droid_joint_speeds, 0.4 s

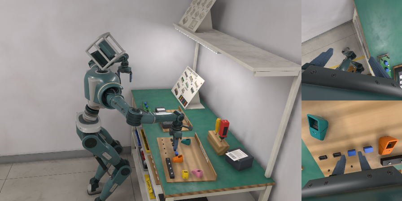R joints 98 83 -109 95 -90 79 -155, 399 -493 52, 0 0 -100, -24 -97 0, 38. L joints 144 96 -125 127 -83 108 -101, 299 398 183, 1 0 -100, 72 -70 1, 110. Torso joints 339. Base. Camera -267 -1709 997, 33 84 -42, 94 -35 5

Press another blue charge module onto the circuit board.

[-0.01, -0.01, 0.00, -0.01, 0.01, -0.01, 0.02, 0.66, 0.00, 0.00, 0.00, 0.00, 0.00, 0.00, 0.00, 0.00, 0.000, 0.000, 0.000, 0.000]
